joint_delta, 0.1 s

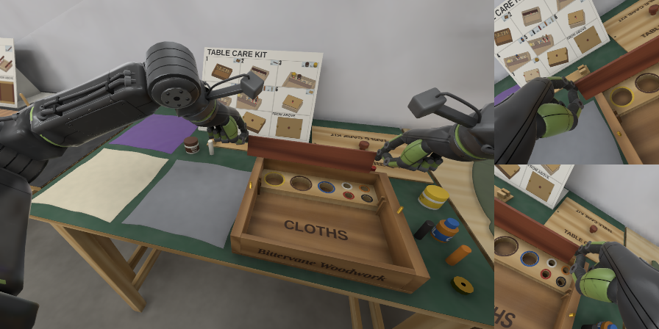R joints 99 57 -73 118 -104 84 -115, 470 -189 134, 0 17 -99, 100 -2 0, 0, tips 32 78 94, 28 110 121, 5 40 64, -10 38 59, -22 38 54. L joints 97 47 -71 116 73 -89 71, 473 134 140, 0 -16 -99, -100 0 0, 0, tips 33 -78 95, 28 -109 121, 6 -40 64, -10 -38 59, -22 -38 54. Torso joints 233. Base. Camera 106 19 414, 76 18 -63, 22 -97 0

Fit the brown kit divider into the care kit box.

R494557513540522493477500t500501501i504501500m500500500r500500500l500500500 L505473501536500482552500t500500500i504499500m500500500r500500500l500500500 B500500500
